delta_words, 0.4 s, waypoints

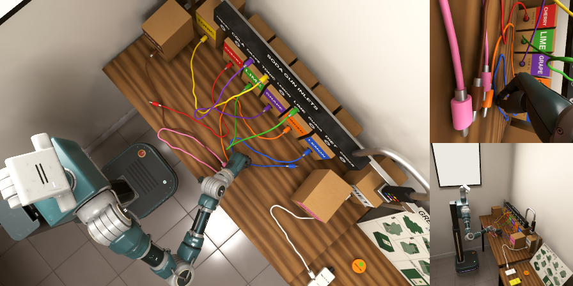R 146 1324 28, 71 70 -8, 12 -1 99, 0, tips 15 42 125, 18 53 126, 6 45 63, -10 42 56, -22 42 51. Base. Camera 1338, 1 100 9, 100 -1 0

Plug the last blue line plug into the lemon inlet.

R left 2 tipaway 0t501511496i501488496m500500500r500502499l500500500 B500500500
